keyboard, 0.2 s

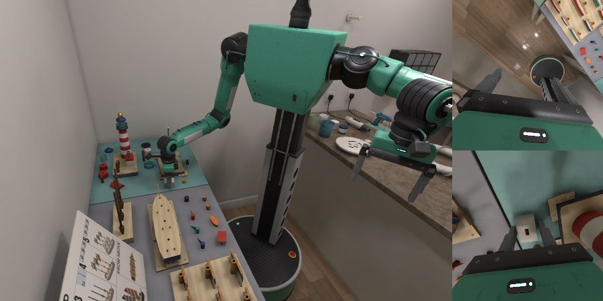R -230 758 963, 0 100 -1, -23 1 97, 49. L 394 331 452, 0 100 0, -82 0 57, 110. Base. Camera 782, 4 50 86, 100 -7 0

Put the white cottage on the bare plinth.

R> f1 x20
